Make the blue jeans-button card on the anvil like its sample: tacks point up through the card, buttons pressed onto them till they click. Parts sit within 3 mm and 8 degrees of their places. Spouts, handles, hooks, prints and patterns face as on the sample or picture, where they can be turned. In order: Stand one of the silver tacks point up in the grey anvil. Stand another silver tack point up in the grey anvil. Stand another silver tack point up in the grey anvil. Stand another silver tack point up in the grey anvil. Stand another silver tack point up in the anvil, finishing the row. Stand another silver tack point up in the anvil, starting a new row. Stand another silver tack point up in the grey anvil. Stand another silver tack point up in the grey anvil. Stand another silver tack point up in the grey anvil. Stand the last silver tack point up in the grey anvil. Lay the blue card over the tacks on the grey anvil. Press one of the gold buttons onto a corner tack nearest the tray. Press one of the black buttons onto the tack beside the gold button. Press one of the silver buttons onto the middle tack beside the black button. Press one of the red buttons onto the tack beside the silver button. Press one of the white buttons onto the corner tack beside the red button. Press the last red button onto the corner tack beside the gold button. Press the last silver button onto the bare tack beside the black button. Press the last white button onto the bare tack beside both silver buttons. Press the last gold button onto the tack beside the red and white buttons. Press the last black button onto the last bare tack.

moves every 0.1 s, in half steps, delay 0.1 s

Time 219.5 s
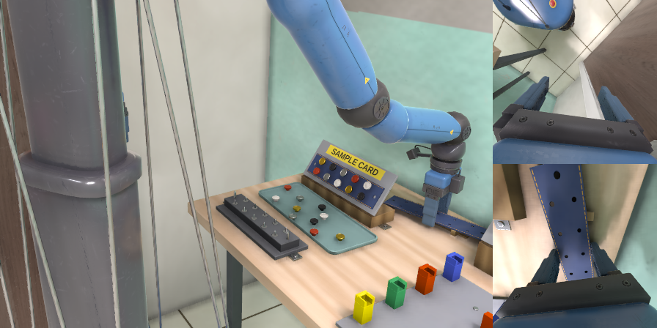C524 R618646520500600500568500573057e556560477 L411617566500600500410500543094e411579489

hold
R499498498500500500496
hold
R500500500
hold
hold
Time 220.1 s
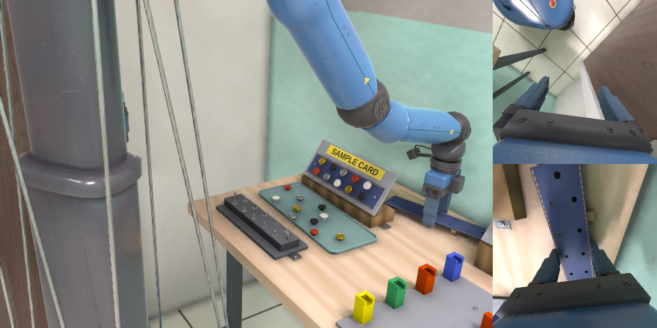C524 R618646519500600500568500573057e556560476 L411617566500600500410500543094e411579489

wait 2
R500472500
R500444500
R497420499500502500500
R497404499500506500500
R492396498498506501500
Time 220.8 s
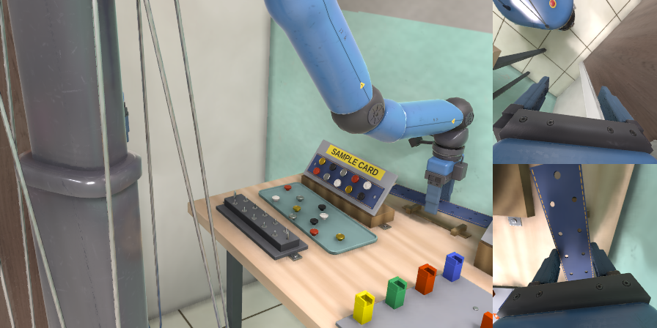C524 R618635520500600501569499573057e553563474 L411617566500600500410500543094e411579489

R482398497498506501500
R457414496498506501500
R432434493498506501500
R411464490498506501500
R398490488501506502500
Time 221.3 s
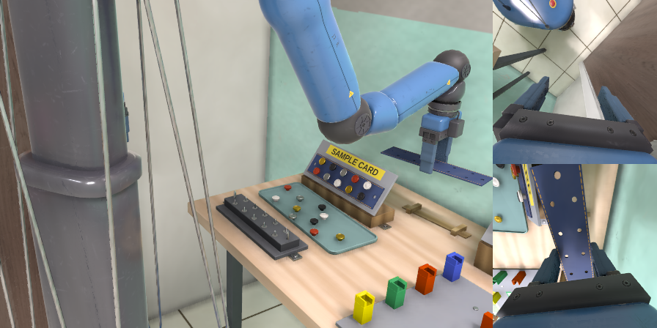C524 R609610519501600500573499569057e546568472 L411617566500600500410500543094e411579489

R395508490501506502500
R395516490498506501500
R397522489498506501500
R398524488501506502500
R399526490501506502500
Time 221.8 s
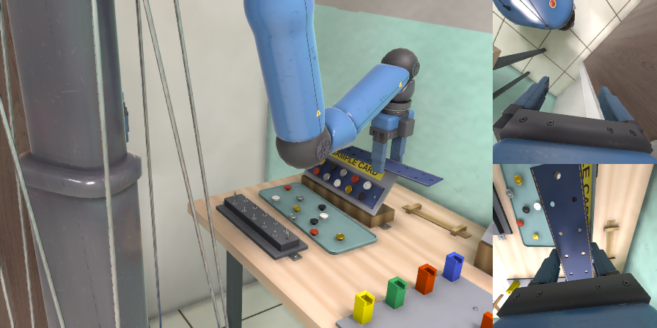C524 R581612516501600500577500564057e527576461 L411617566500600500410500543094e411579489

R399528490499506503500
R399528490498506501500
R399528490500504500500
R399528490501504502500
R402528490501506502500
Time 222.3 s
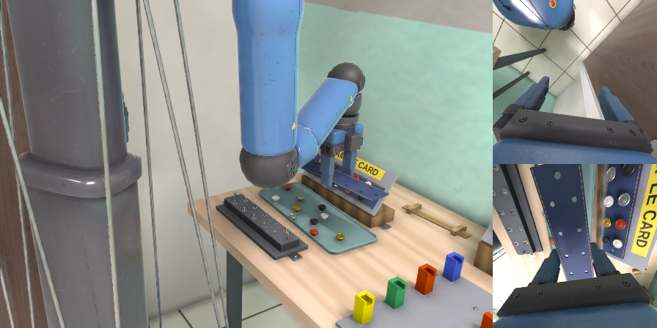C524 R552619513501600499580500560057e512579446 L411617566500600500410500543094e411579489

R402528490501506502500
R399528490501506502500
R402530490501506502500
R408532492501506502500
R423532494
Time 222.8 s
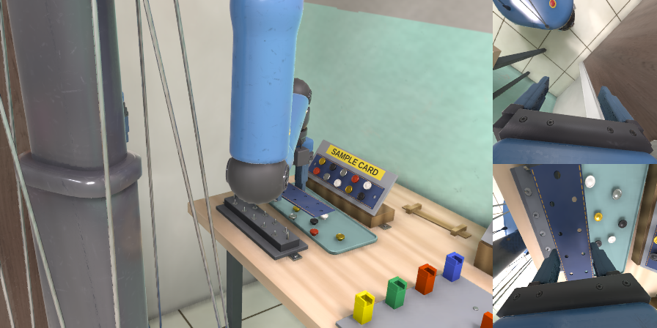C524 R525627510501600500583500556057e508578432 L411617566500600500410500543094e411579489

R443532496501504502500
R466530498
R486522500
R497512499
hold
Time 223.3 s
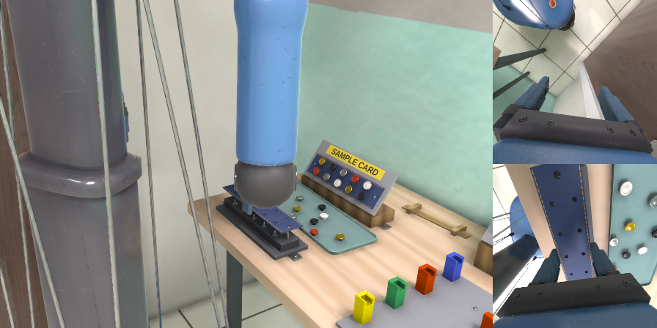C524 R511635508500600500585500553057e511577428 L411617566500600500410500543094e411579489

hold
hold
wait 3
R499498503
hold
hold
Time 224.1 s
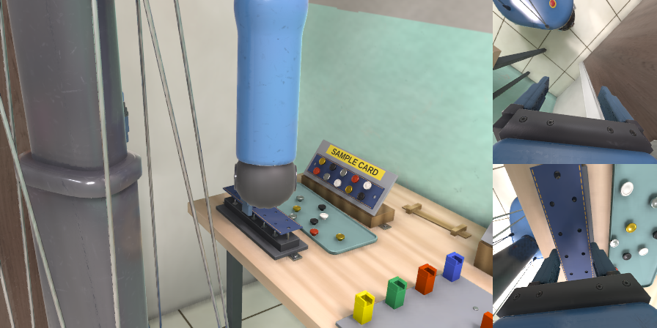C524 R511636509500600501585500553057e511577428 L411617566500600500410500543094e411579489

hold
R499508498
R499516498
R500516500
R500514500
R500514500
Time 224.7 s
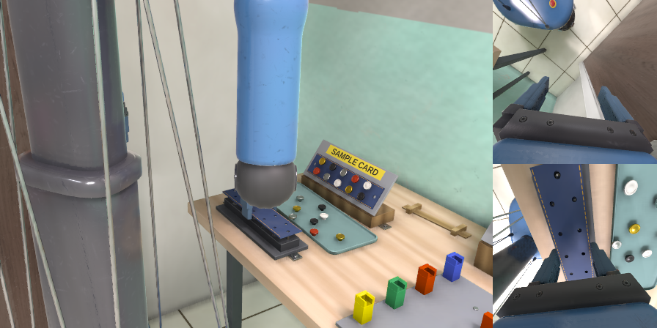C524 R511638509500600500585500553057e511577428 L411617566500600500410500543094e411579489

R500514500
R500512500
R500510500
hold
hold
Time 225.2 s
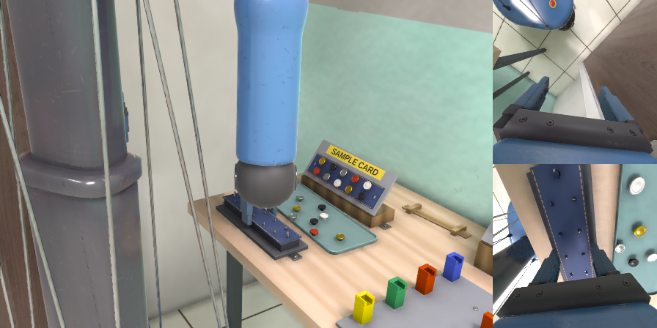C524 R511642509500600500585500553057e511577429 L411617566500600500410500543094e411579489

R500500500500500500514
hold
hold
hold
hold
R500500500
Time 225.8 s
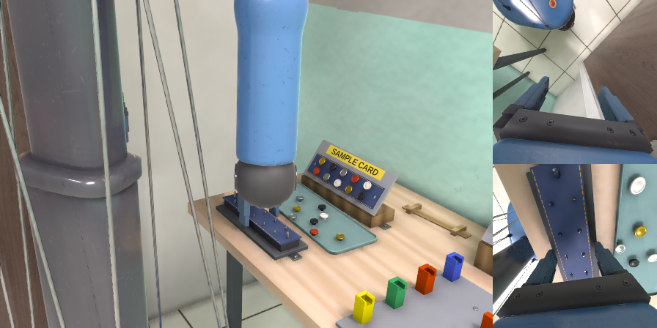C524 R511642509500600500585500553071e511577429 L411617566500600500410500543094e411579489

R500496500
R503476501500498500500
R505458504500492500460
R510462508500480500460
R514474510499468498460
R516482514497464499463
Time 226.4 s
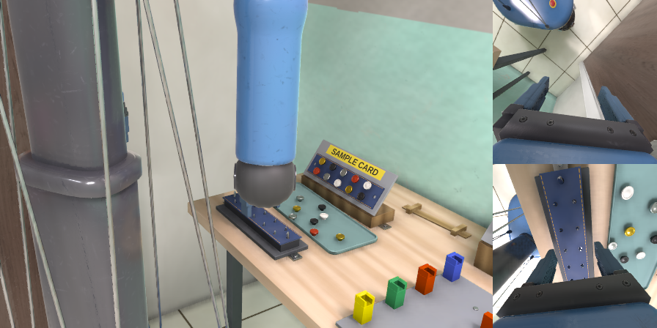C524 R513636510500600501580500560066e510578429 L411617566500600500410500543094e411579489

R520484516500462500500
R520488516500462500500
R520492516500464500500
R522494517500464500500
R522496517500462500500
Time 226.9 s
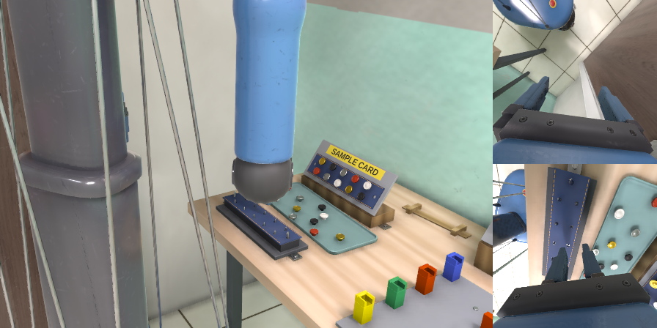C524 R518632514500600500554500584029e510578434 L411617566500600500410500543094e411579489

R522498517500462500500
R523498518500462500500
R522498519500464500500
R521500518500464500500
R522502517500462500500
